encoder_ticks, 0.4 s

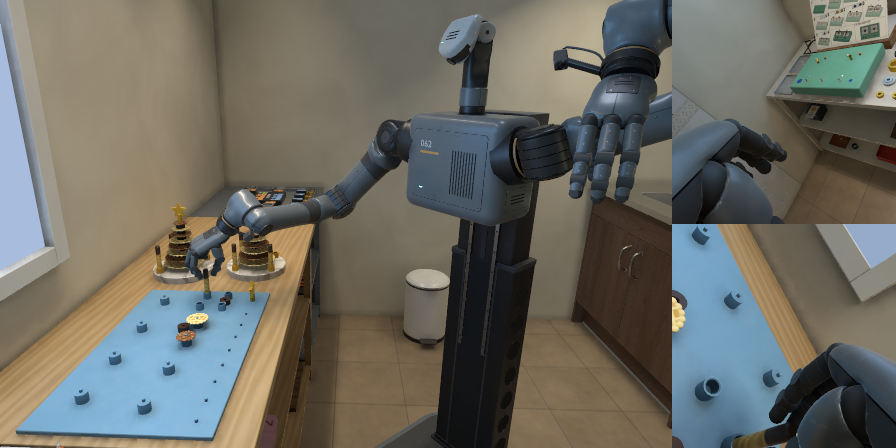R joints 8 41 -12 99 10 -70 33, 583 -437 89, -3 -24 -97, 96 -28 4, 21, tips 17 25 123, 25 62 124, 6 64 124, -13 40 67. L joints 80 139 -62 114 -71 72 -160, 393 441 476, 0 0 -100, -94 -34 0, 96, tips 17 13 122, 29 -106 123, 6 -107 125, -18 -107 121. Torso joints 739. Base. Camera 1006 690 596, -59 -75 -30, -79 61 1
2140,2517,1914,3172,2157,1249,2423,21,17,25,123,25,62,124,6,64,124,-13,40,67,2959,3633,1346,3343,1236,2864,227,96,17,13,122,29,-106,123,6,-107,125,-18,-107,121,739,0,0,2048

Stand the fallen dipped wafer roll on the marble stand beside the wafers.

2140,2517,1915,3173,2157,1249,2422,8,17,32,123,24,54,125,6,56,124,-13,40,67,2959,3634,1346,3343,1236,2864,227,96,17,13,122,29,-106,123,6,-107,125,-18,-107,121,739,0,0,2048
